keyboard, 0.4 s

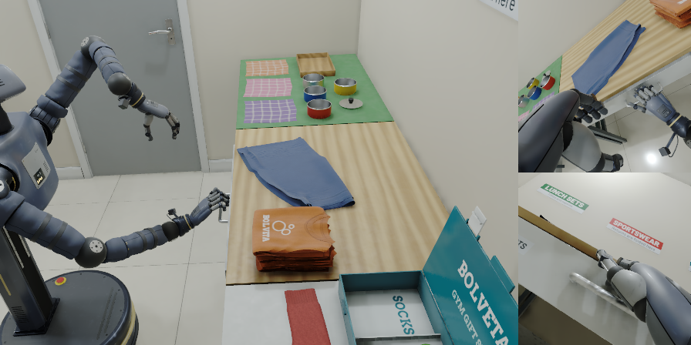R -176 1020 1313, 87 37 33, 35 -93 14, 0, tips 64 96 80, 23 80 105, 5 84 111, -13 78 106, -31 68 91. L -371 726 1352, 0 100 0, -99 0 -14, 65, tips 15 -7 124, 21 -87 126, 4 -87 125, -13 -88 121, -28 -89 109. Base. Camera 1052, -3 55 83, 100 5 0

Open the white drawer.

R> f10
